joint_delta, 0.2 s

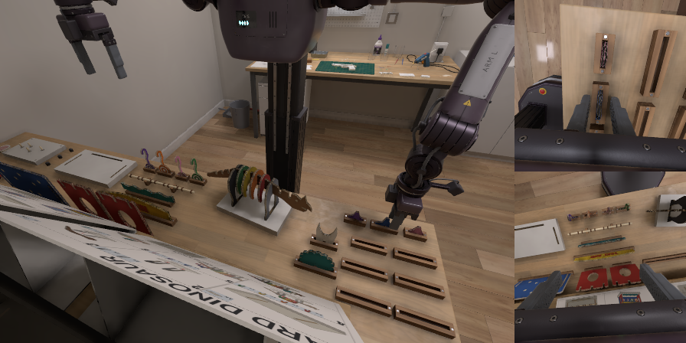R joints -18 134 24 119 -67 35 143, 412 -302 425, 0 0 -100, 0 100 0, 110. L joints 75 87 -128 101 -37 -10 14, 265 465 46, 0 0 -100, 100 8 0, 28. Torso joints 857. Base. Camera 798 323 586, -68 -36 -64, -43 90 -5

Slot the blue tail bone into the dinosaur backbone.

R501499499501499500500500 L480475491480531504508500 B500500500
